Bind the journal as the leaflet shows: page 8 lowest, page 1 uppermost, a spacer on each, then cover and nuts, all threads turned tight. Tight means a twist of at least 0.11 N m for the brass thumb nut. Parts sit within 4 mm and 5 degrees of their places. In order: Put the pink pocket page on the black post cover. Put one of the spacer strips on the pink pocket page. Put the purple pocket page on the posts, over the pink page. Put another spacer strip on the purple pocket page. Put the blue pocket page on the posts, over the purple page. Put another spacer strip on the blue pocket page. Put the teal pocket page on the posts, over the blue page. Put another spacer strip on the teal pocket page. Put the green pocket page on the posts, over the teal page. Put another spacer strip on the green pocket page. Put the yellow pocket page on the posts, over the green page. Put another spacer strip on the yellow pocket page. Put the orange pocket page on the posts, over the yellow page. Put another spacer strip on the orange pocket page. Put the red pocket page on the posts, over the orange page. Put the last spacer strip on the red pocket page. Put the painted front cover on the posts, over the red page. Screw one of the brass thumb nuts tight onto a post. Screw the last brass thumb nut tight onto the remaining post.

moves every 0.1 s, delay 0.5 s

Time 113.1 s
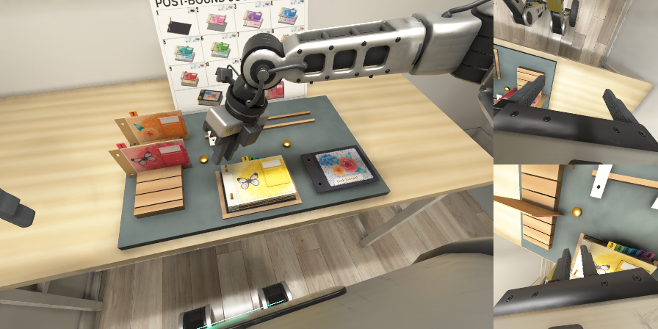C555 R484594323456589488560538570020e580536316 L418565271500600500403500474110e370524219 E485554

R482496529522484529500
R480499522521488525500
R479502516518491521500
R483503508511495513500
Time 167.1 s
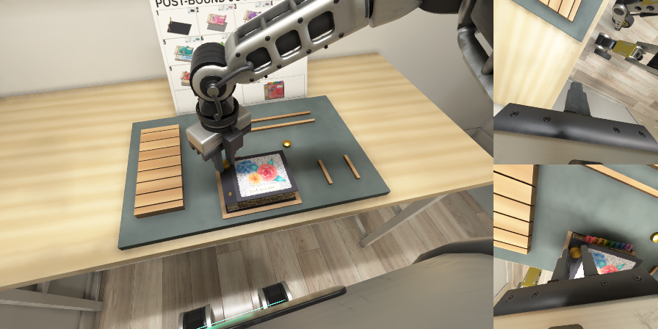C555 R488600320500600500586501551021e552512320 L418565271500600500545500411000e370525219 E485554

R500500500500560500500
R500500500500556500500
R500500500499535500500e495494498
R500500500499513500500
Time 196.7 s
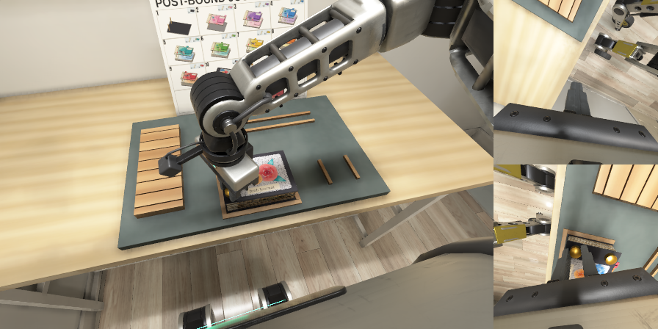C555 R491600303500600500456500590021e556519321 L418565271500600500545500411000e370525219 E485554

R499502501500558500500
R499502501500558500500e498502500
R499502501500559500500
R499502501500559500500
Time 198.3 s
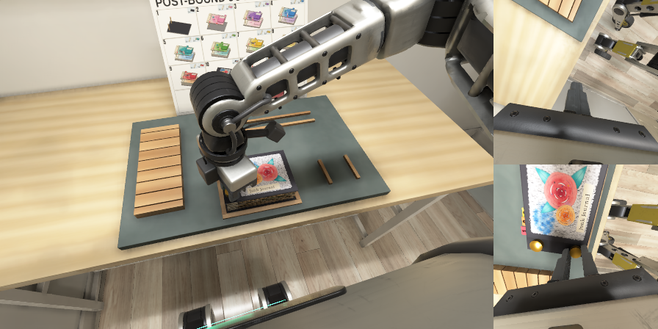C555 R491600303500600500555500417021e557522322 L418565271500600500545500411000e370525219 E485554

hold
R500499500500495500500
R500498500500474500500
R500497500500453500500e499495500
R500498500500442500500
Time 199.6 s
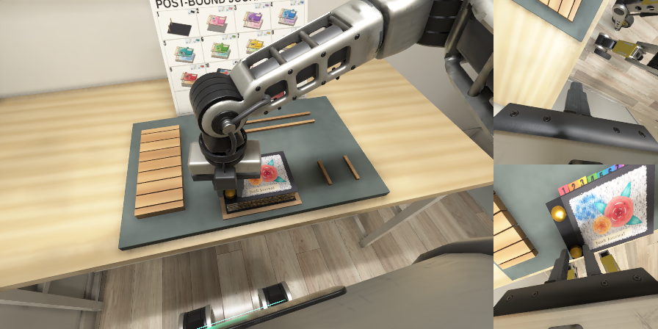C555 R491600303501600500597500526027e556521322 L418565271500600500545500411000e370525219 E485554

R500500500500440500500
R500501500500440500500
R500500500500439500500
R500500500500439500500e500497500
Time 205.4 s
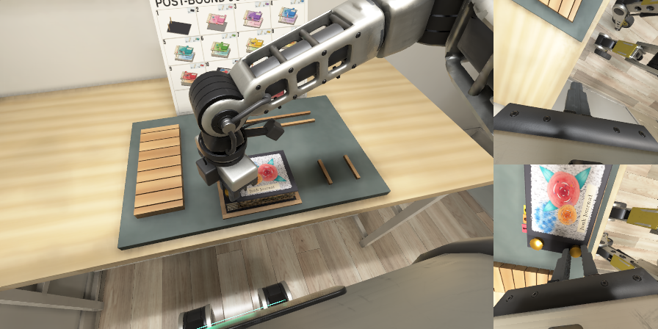C555 R491600303500600500556500417021e557522322 L418565271500600500545500411000e370525219 E485554

hold
R500500500500486500500
R500500500500463500500e500496500
R500500500500446500500
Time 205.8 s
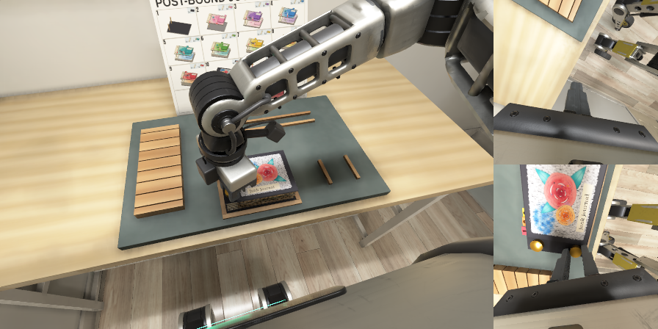C555 R491600303500600500555500417027e557522322 L418565271500600500545500411000e370525219 E485554

R500499500500440500500
R500499500500439500500e500497500
R500500501500440500500
R500500500500440500500
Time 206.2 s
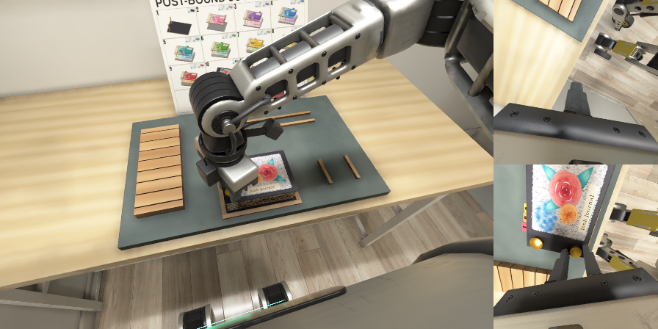C555 R491600303500600500574500433027e557522322 L418565271500600500545500411000e370525219 E485554

R500500500500440500500e500497500
R500500500500440500500
R500500500500439500500
R500501500500439500500
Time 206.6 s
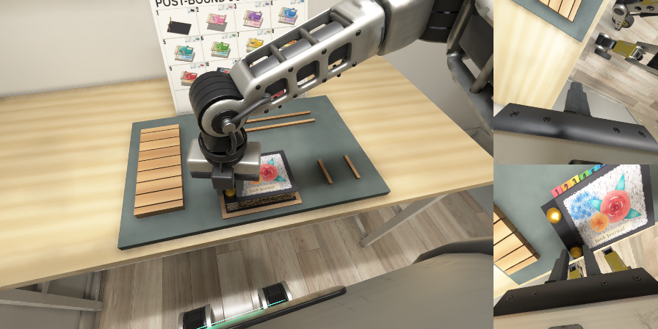C555 R491600303500600500599500515027e557521322 L418565271500600500545500411000e370525219 E485554

R500500500500440500500e501497500
R500500500500440500500
R500500500500440500500
R500500500499440500500e501497500
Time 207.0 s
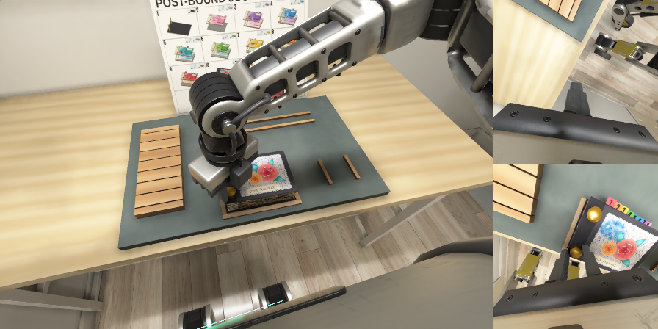C555 R491600303500600500550500587027e556520322 L418565271500600500545500411000e370525219 E485554

R500500500499439500500
R500500500500439500500
R500500500500440500500
R500500500500440500500e500497500
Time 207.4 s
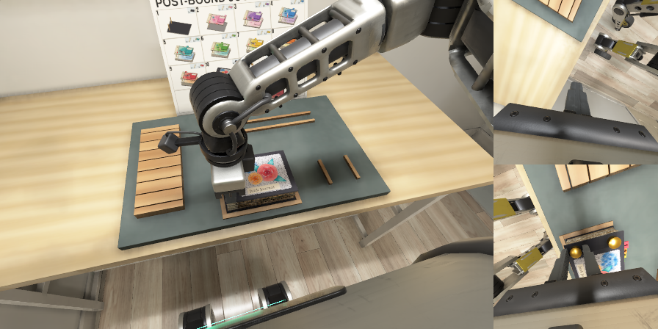C555 R491600303500600500464500593027e556520321 L418565271500600500545500411000e370525219 E485554

R500500500500440500500
R499500500500439500500
R500500500500439500500
R500500500500440500500e500497500
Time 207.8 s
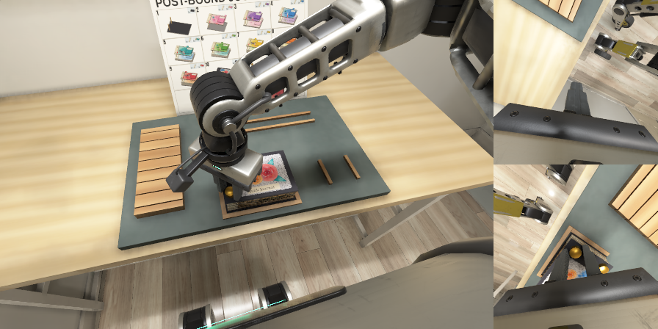C555 R491600303500600500404500530027e556519321 L418565271500600500545500411000e370525219 E485554

R500500500500440500500
R500500500500440500500
R500500500500440500500
R500500500500453500500
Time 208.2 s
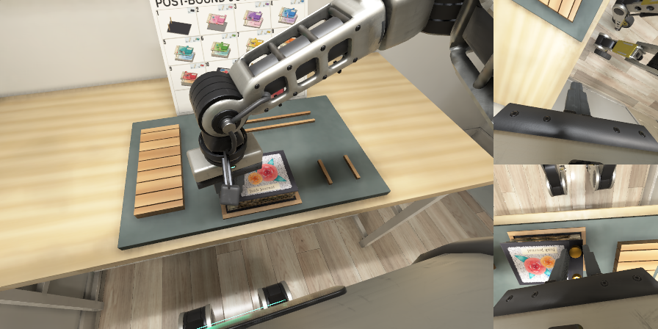C555 R491600303500600500417500444027e556519321 L418565271500600500545500411000e370525219 E485554

R500500500500476500500
hold
hold
R500500500500501500473
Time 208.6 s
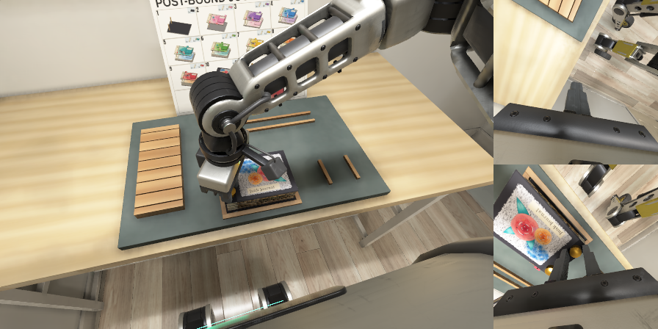C555 R491600303500600500492500400027e556519321 L418565271500600500545500411000e370525219 E485554

hold
hold
hold
R500500500500504500500e497496499
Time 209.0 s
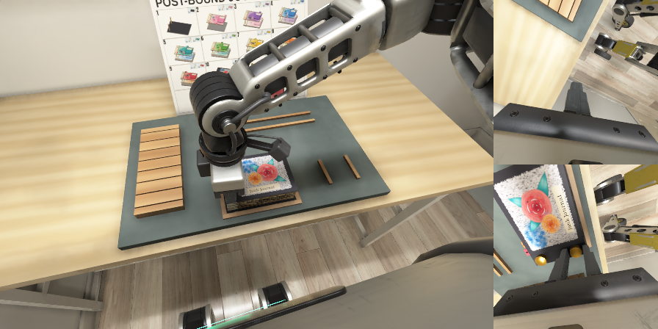C555 R491600303500600500513500401027e556519321 L418565271500600500545500411000e370525219 E485554

R500500500500525500500
R500500500500547500500
R500500500500558500500
R500500500500560500500
R500500500500560500500e499501500
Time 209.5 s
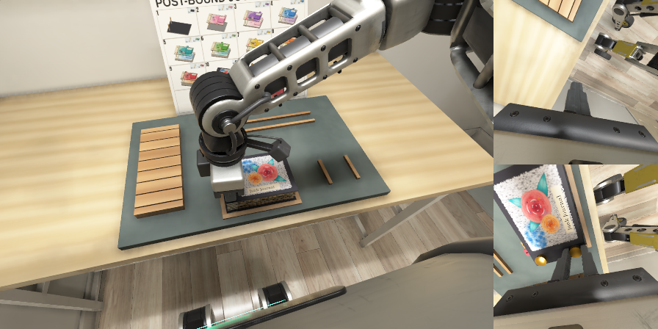C555 R491600303500600500512500401021e556518321 L418565271500600500545500411000e370525219 E485554

R500500499500560500500
R500500499500561500500
R500500499500561500500e500500500
R500500499500560500500
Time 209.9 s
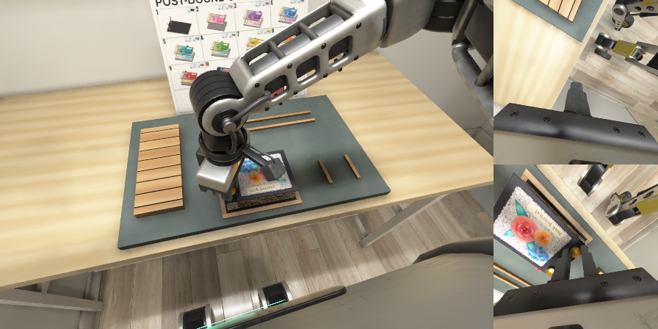C555 R491599303500600500446500416021e556518321 L418565271500600500545500411000e370525219 E485554

R499500499500560500500
R499500499500560500500e498500500
R499500500500560500500
R499500500500561500500
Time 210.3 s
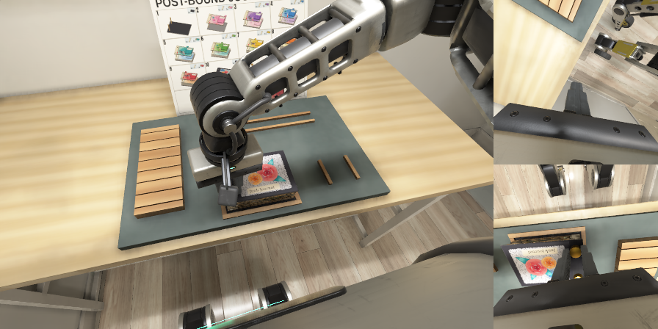C555 R491600303500600500401500489021e556519321 L418565271500600500545500411000e370525219 E485554

R499500500500561500500
R499500500500560501500e501500500
R499500500500560501500
R499500500500561500500
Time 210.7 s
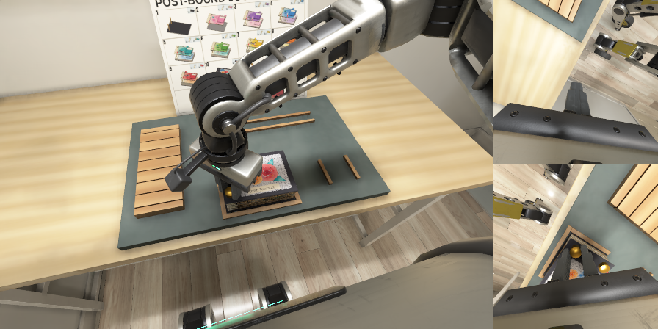C555 R491600303500600500429500570021e556519321 L418565271500600500545500411000e370525219 E485554

R499500500500561500500e499501500
R499500500500560500500
R499500500500560500500
R499500500500561500500
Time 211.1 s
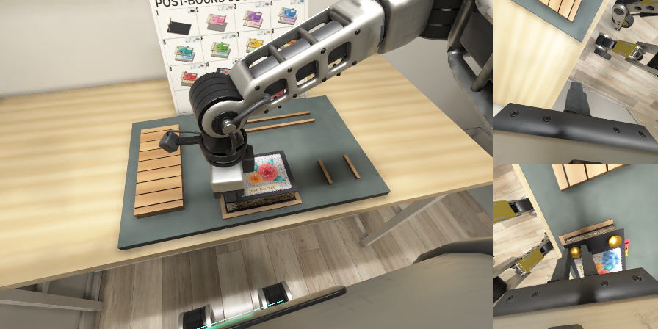C555 R491600303500600500511500599021e556520321 L418565271500600500545500411000e370525219 E485554

R499500500500561500500e500500500
R499501500500560500500
R499501500501560500500
R500501500500561500500
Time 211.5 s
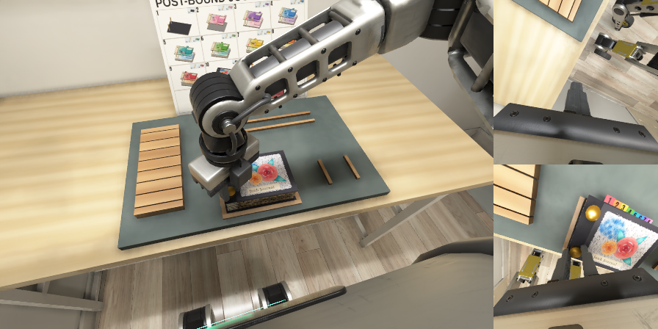C555 R491600303500600500584500554021e556521322 L418565271500600500545500411000e370525219 E485554

R500501500500556500500e500501500
R500501500500535500500
R500500500500513500500
hold
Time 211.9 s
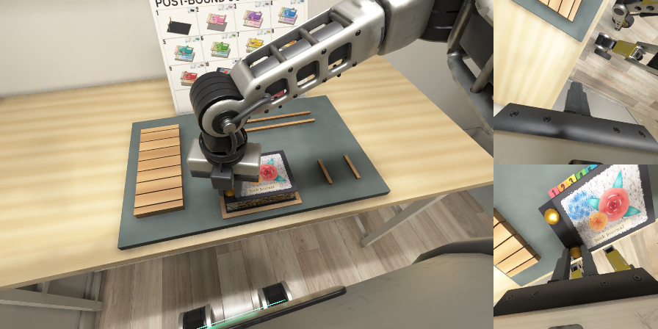C555 R491600303500600500595500468021e557521322 L418565271500600500545500411000e370525219 E485554

hold
R500501500500500500510
R500501500500500500506
hold
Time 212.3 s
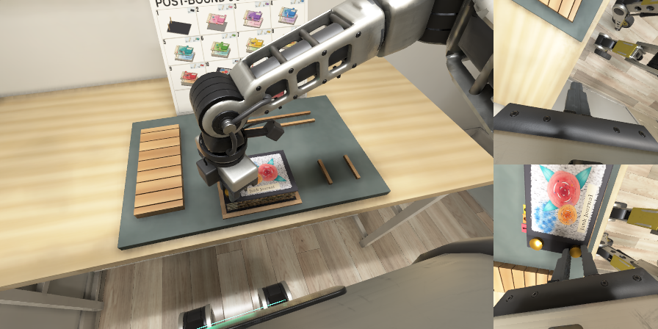C555 R491600303500600500556500417021e557522322 L418565271500600500545500411000e370525219 E485554

hold
R500499500500496500500
R500499500500475500500
R500499500500453500500
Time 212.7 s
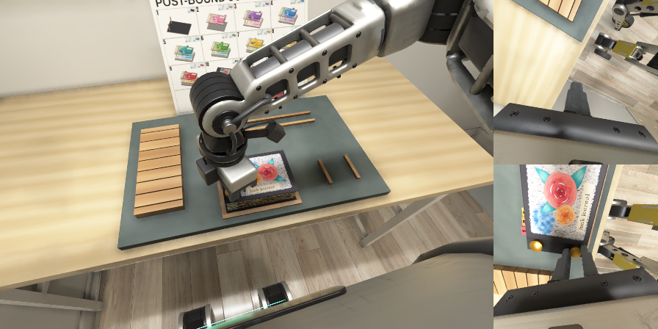C555 R491600303500600500555500417031e557522322 L418565271500600500545500411000e370525219 E485554

R500500500500442500500
R500500500500440500500e500496500
R500500500500440500500
R500500500500440500500
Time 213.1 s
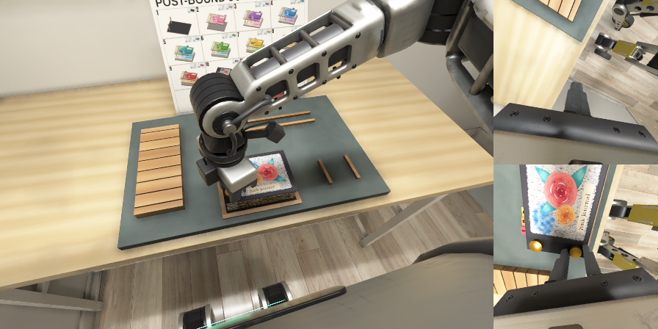C555 R491600303500600500561500421027e557522322 L418565271500600500545500411000e370525219 E485554

R500500500500439500500
R500500500500439500500e499497500
R500500500500440500500
R499500500500440500500
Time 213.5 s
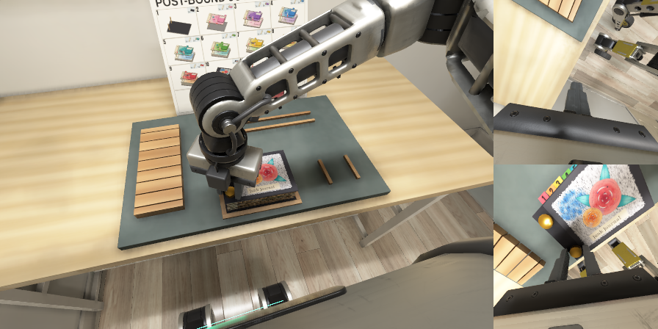C555 R491600303500600500600500493027e557521321 L418565271500600500545500411000e370525219 E485554

R500500500500440500500
R500500500500439500500e501497500
R500500500500439500500
R500500500500440500500
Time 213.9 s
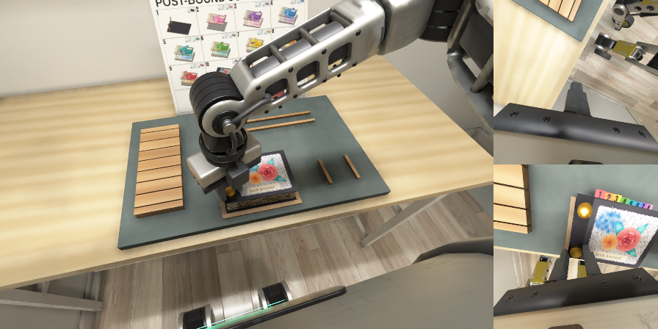C555 R491600303500600500568500574027e556520322 L418565271500600500545500411000e370525219 E485554

R500500500500440500500e501497500
R500500500500440500500
R500500500500440500500
R500500500499439500500
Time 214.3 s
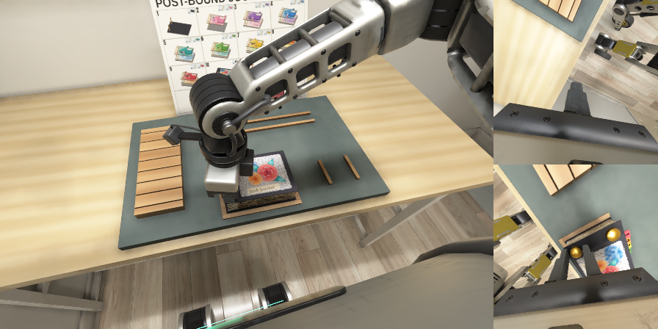C555 R491600303500600500485500599027e556520321 L418565271500600500545500411000e370525219 E485554

R500500500500439500500e500497500
R500500500500440500500
R500500500500440500500
R500500500500440500500
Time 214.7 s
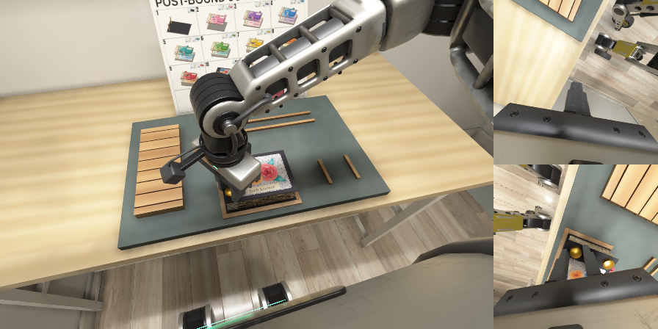C555 R491600303500600500413500550027e556519321 L418565271500600500545500411000e370525219 E485554

R500500500500440500500e499497500
R500500500500439500500
R500500500500439500500
R500500500500444500500
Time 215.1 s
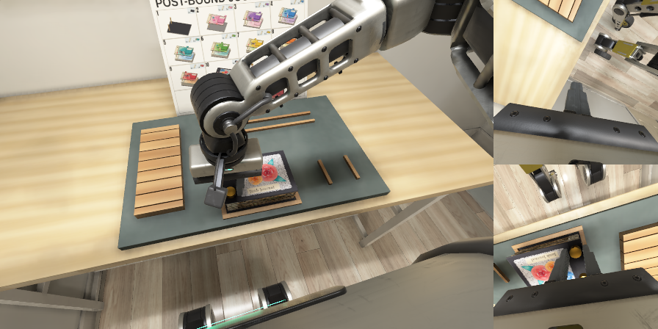C555 R491600303500600500407500464027e556519321 L418565271500600500545500411000e370525219 E485554

R500500500500465500500
R500500500500487500500
hold
hold
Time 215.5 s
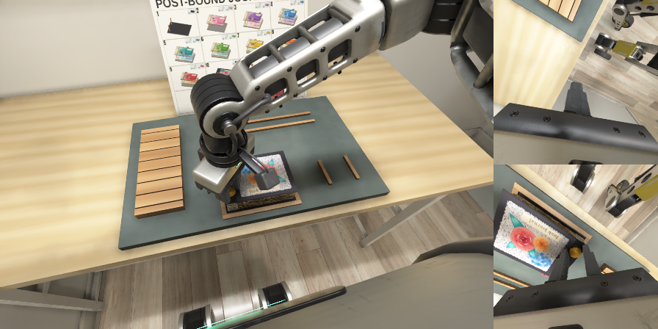C555 R491600303500600500471499404027e556519321 L418566271500600500545500411000e370525219 E485554

R500500500500500500473
hold
hold
hold
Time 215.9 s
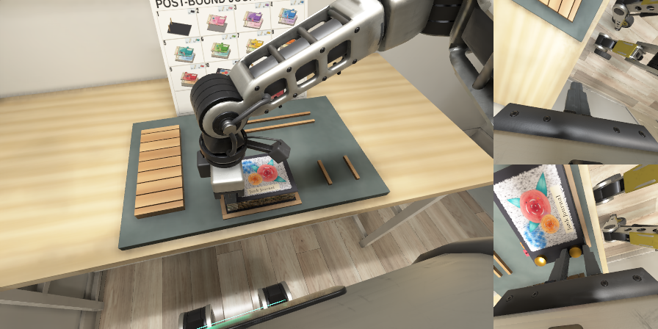C555 R491600303500600499513499401027e556519321 L418566271500600500545500411000e370525219 E485554

R500500500500504500500
R500500500500525500500e498496499
R500500500500548500500
R500500500500558499500
R500500500500560499500
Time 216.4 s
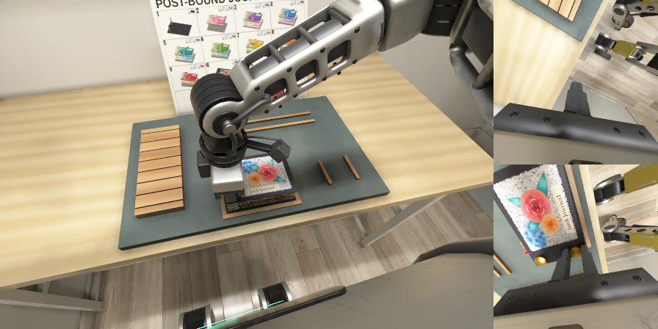C555 R491600303500600499513499401021e556519321 L418566271500600500545500411000e370525219 E485554

R500500500500560500500
R500500500501560500500
R500500500500560499500e499499500
R500500499500561500500
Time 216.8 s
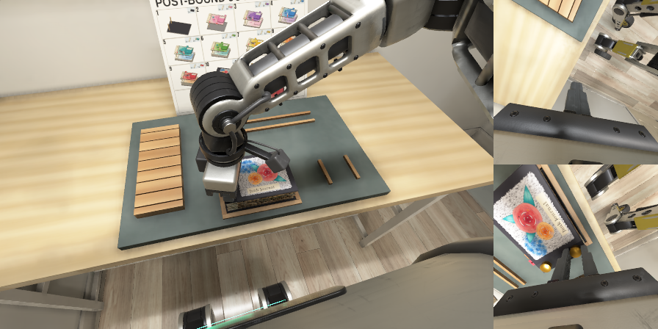C555 R491600303500600499467499406021e556518321 L418565271500600500545500411000e370525219 E485554

R500500499500561500500
R500500499500560500500
R499500500500560500500e499500500
R499500500499561500500
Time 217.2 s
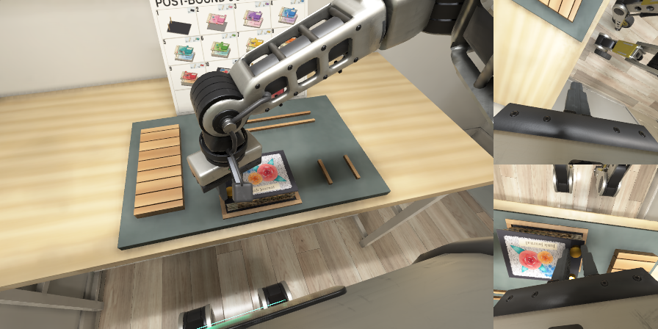C555 R491600303500600500406500467021e556519321 L418565271500600500545500411000e370525219 E485554

R499500500500561500500
R499500500500560500500
R499500500500560500500e499500500
R499500500500561500500
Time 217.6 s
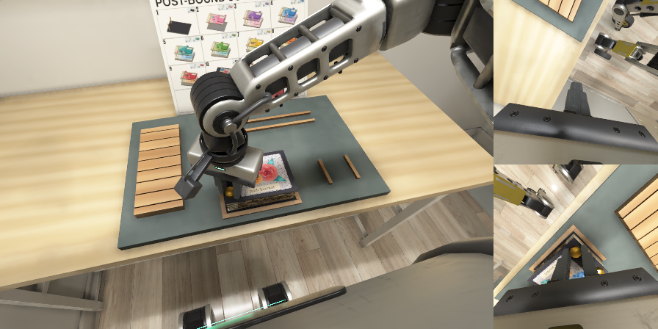C555 R491600303500600500415500553021e556519321 L418565271500600500545500411000e370525219 E485554

R499500500500561500500
R499500500500560500500e500501500
R499500501500560500500
R499500501500561500500
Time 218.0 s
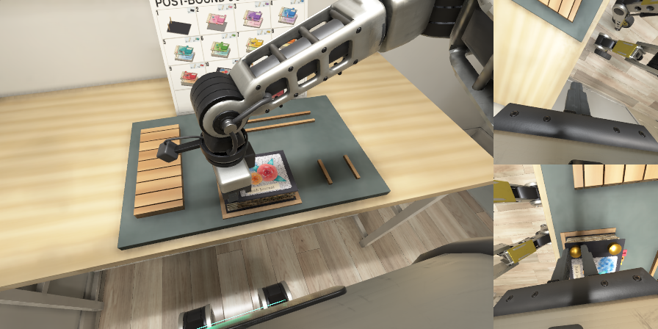C555 R491600303500600500488500599021e556520321 L418565271500600500545500411000e370525219 E485554

R499500501500561500500e499500500
R499501501500560500500
R499501501500560500500
R499501501500561500500
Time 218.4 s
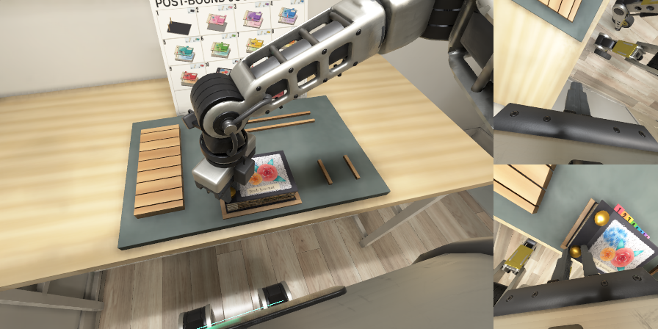C555 R491600303500600500570500571021e556520321 L418565271500600500545500411000e370525219 E485554

R500501501500561500500e501501500
R500501501500556500500
R500501501500536499500
hold
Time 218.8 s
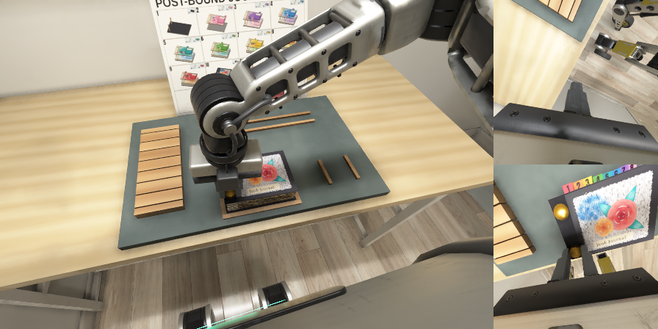C555 R491600303500600499599500490021e557521322 L418565271500600500545500411000e370525219 E485554

R500501501500502500500
hold
R500501501500500500510
R500501500500500500506
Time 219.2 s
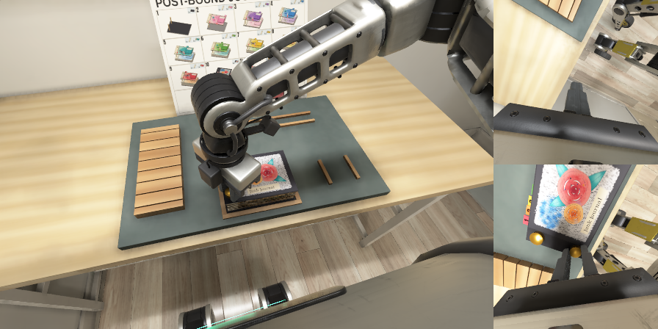C555 R491600303500600500560500420021e557522322 L418565271500600500545500411000e370525219 E485554

R500500500
hold
R500499500500496500500
R500500500500476500500
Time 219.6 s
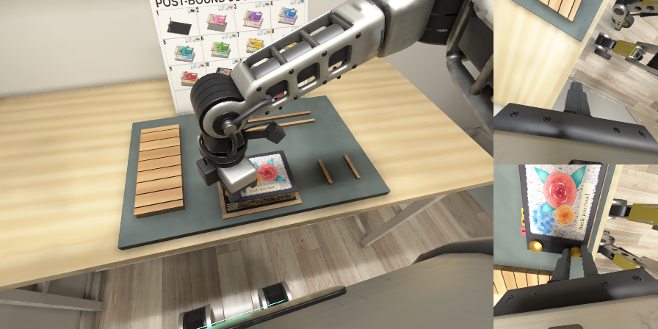C555 R491600303500600500555500417022e557522322 L418565271500600500545500411000e370525219 E485554

R500500500500454500500
R500500500500443500500e500496500
R500500500500441500500
R500500500500440500500
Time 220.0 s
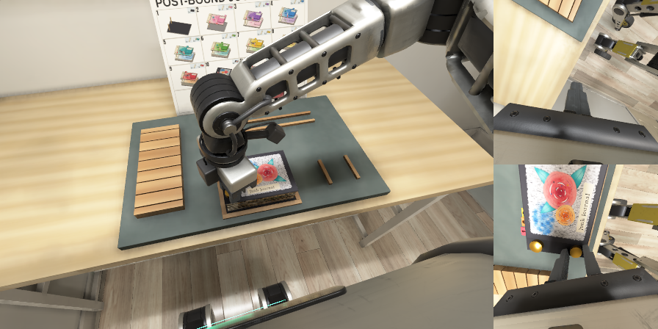C555 R491600303500600500556500417027e557522322 L418565271500600500545500411000e370525219 E485554

R500500500500441500500e499497500
R500500500500441501500
R500500500500441501500
R501500500500441500500
